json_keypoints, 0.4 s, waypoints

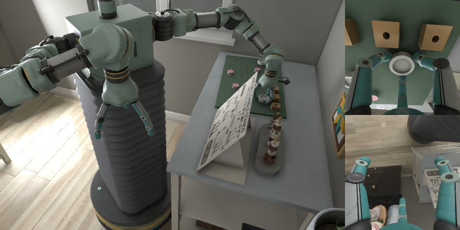R 424 -158 370, 0 0 -100, 0 100 0, 142, tips 0 -82 147, 71 41 147, -71 41 147. L 313 677 28, 0 0 -100, 96 -28 0, 51, tips 0 33 147, 30 -17 147, -29 -17 147. Base. Camera 946 -360 857, -63 44 -65, 58 82 0
{"right": {"points": [424.6, -157.6, 490.4, 424.4, -238.7, 370.4, 424.3, -76.6, 370.3], "thumb": [0.0, -81.8, 146.7], "index": [70.7, 40.8, 146.7], "middle": [-70.7, 40.8, 146.7]}, "left": {"points": [312.8, 676.7, 148.1, 346.5, 667.2, 28.0, 278.6, 687.1, 28.2], "thumb": [0.0, 32.7, 146.7], "index": [29.7, -17.4, 146.8], "middle": [-28.6, -16.6, 147.0]}, "base": [0.0, 0.0, 0.000]}

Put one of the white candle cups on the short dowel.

{"right": {"points": [424.3, -157.5, 490.5, 424.3, -238.6, 370.5, 424.2, -76.5, 370.5]}, "left": {"points": [318.6, 672.1, 183.6, 344.3, 664.9, 63.6, 292.5, 680.1, 63.7], "thumb": [0.0, 21.7, 143.3], "index": [15.5, -8.9, 141.4], "middle": [-13.6, -7.6, 141.0]}, "base": [0.0, -0.1, 0.000]}
